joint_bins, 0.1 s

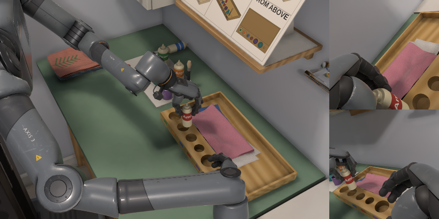R joints 18 54 -5 68 116 -83 -27, 528 -362 178, -32 70 -64, 87 48 8, 50, tips 16 14 124, 27 80 124, 6 80 125, -16 80 121. L joints 38 10 -60 86 2 -77 65, 567 -90 134, 4 1 -100, -99 11 -3, 24, tips 17 -25 124, 25 -66 125, 6 -66 124, -13 -42 57. Torso joints 744. Camera 261 -930 991, 19 70 -69, 96 -27 -1

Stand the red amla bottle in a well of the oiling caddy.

128 128 128 128 128 128 128 133 128 128 128 128 128 128 128 128 128 128 128 128 133 120 126 116 128 131 131 25 128 128 128 128 128 128 128 128 128 128 128 128 128
